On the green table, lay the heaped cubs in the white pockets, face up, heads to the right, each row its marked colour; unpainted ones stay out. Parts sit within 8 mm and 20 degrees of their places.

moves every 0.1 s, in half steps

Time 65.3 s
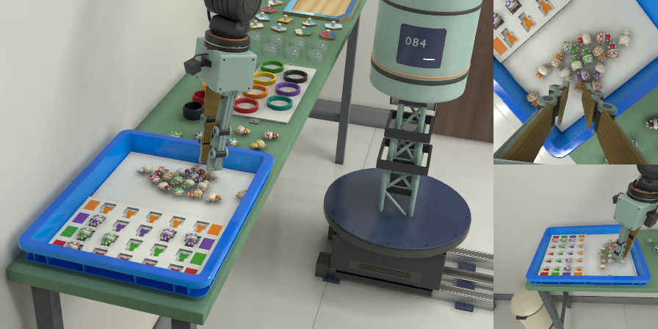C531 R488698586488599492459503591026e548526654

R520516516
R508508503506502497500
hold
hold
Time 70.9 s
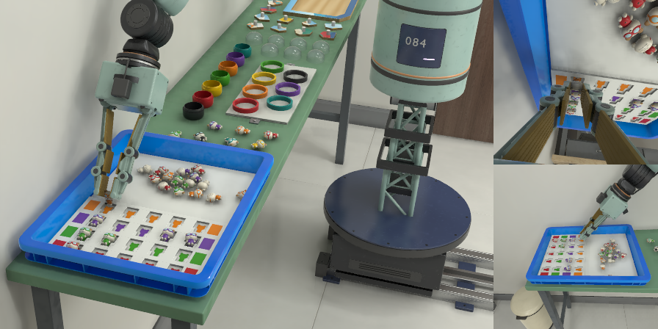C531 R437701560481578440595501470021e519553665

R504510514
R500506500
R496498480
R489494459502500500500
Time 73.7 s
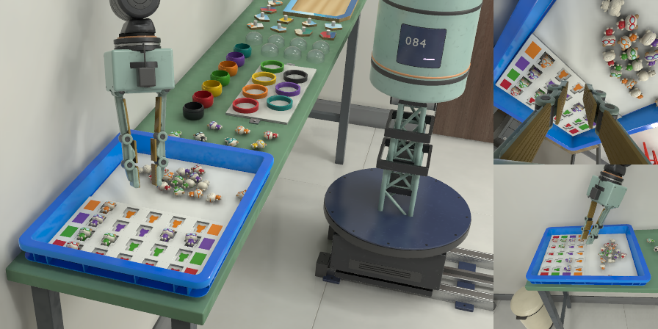C531 R457693560510592461590508543031e523554660

R582506517513400488500
R583514519506402483500
R587522520499406478500
R581524519495418476500
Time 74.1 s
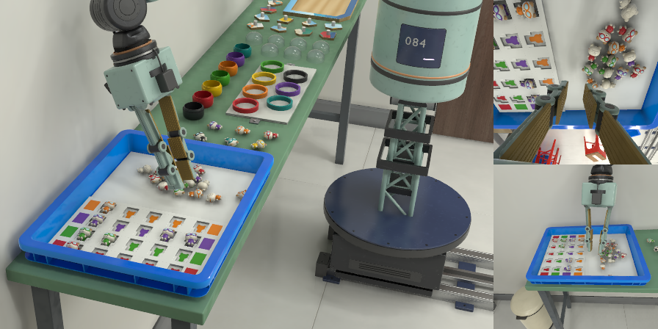C531 R471694563533592480550501587031e522572654

R566530514493440479500
R546526511496462482500
R523514507
hold
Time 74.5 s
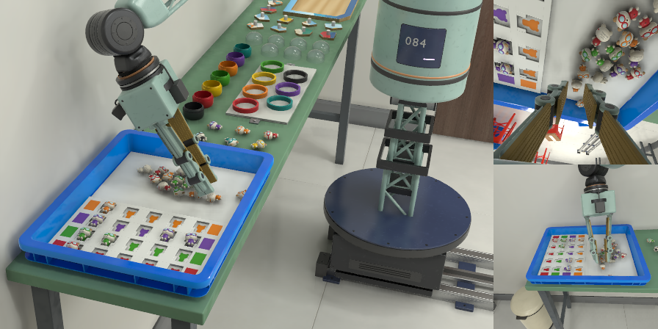C531 R483699565548587493514501599031e522588650

hold
R500502500
hold
hold
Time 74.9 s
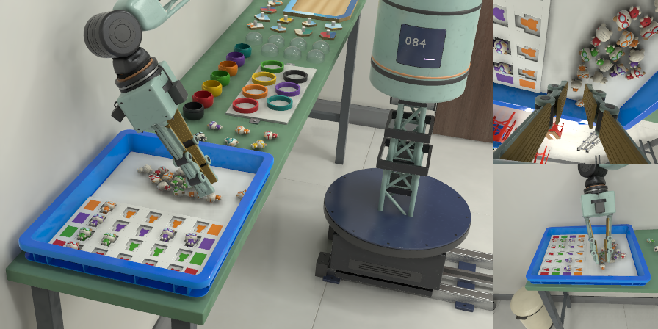C531 R483699566549587493514500599031e522589650

hold
R500502500
hold
hold
hold
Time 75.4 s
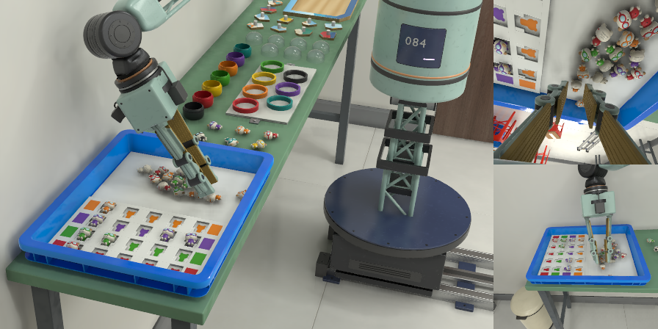C531 R483700566550587493514500599031e522590650

R510510499
R518522498
R520526498
R512522499
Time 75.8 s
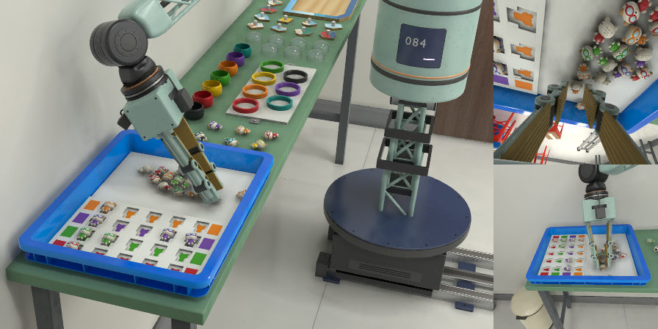C531 R487704565550586493514500599031e523589649

R506512499
R502506500500500500488
hold
R500500500
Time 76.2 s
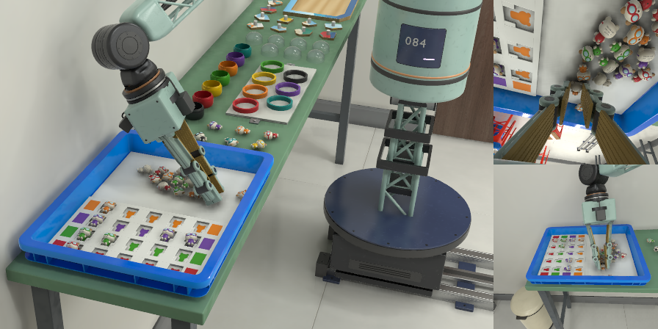C531 R487705565550586493514500599021e523589649

hold
R500496500
R500478500
R498458496498496504500
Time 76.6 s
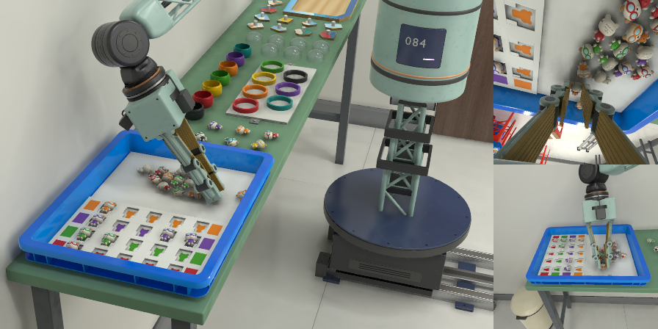C531 R487704565550586493514500599021e523588649

R488444485486474516500
R476446471473446529500
R469464459468426538500
R466482454467418542500
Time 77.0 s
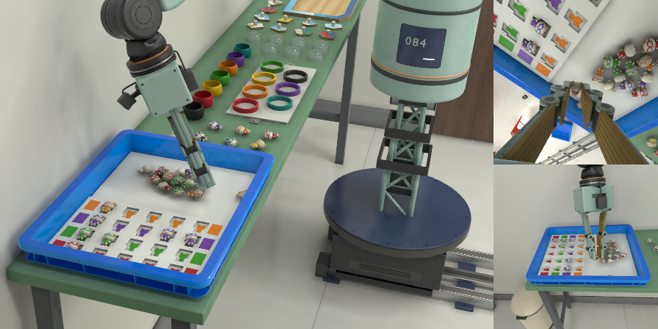C531 R483693560537592493481516597021e528576647

R464498454471412546500
R465502456475412547500
R464512454482412548500
R465520458487416546500
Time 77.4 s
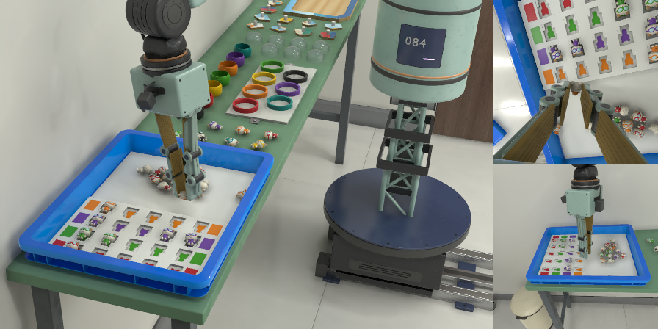C531 R475694550511599491418514556021e535568643

R474528465494432539500
R481528476497452529500
R490520485498476516500
R493508495499492508500
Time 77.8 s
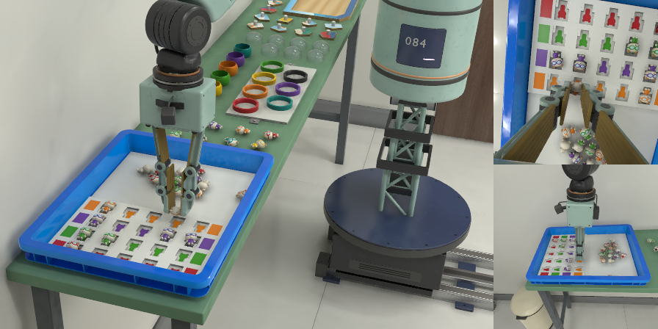C531 R471699545498600490404501529021e540568639

hold
hold
R500516502500502502500
R500526502
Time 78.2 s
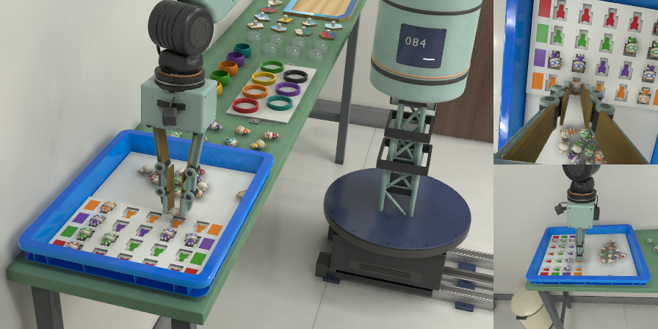C531 R471701546497599490404500530021e540567639

R500530500498502500500
R500520500498502500500
R501508506
R503504508
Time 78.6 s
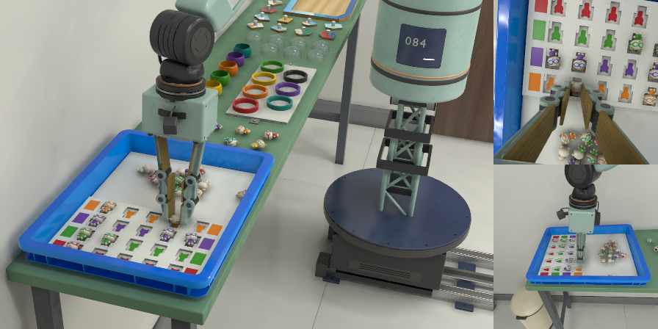C531 R472704546496599490405500530021e540569639

R501496510
R503492510
R503492512
R504492516
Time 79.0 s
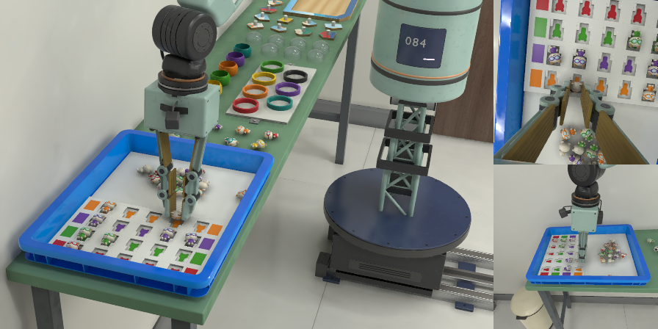C531 R472703548496599489405500530021e540565640

R504494518
R506496517
R506498517
R506502515
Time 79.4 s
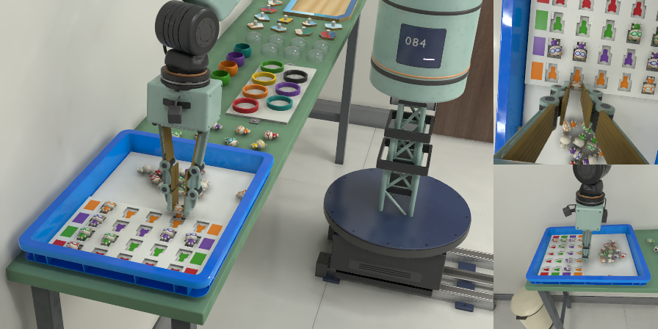C531 R473702551496599489405499531021e541560641

R504506516
R503508512
R500502500
R496494482
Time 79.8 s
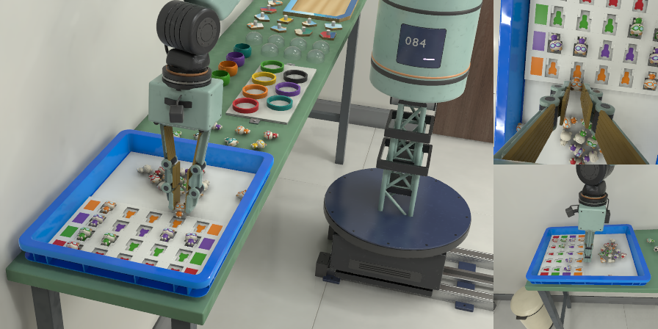C531 R473702553496599489405500531021e540559642

R490490463
R486494451
R487500459
R491504477
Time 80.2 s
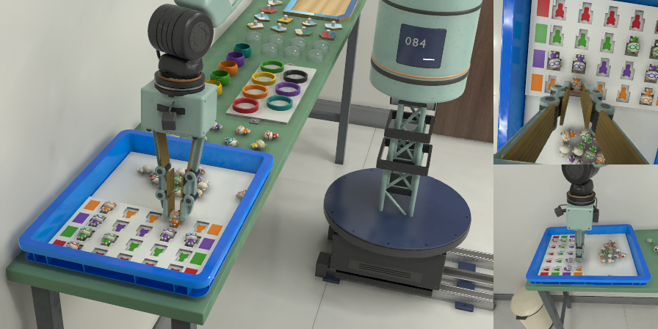C531 R471701545497600491405500531021e540569638

R497508494
R503516506
R503518510504500500500
R501510508508500497500
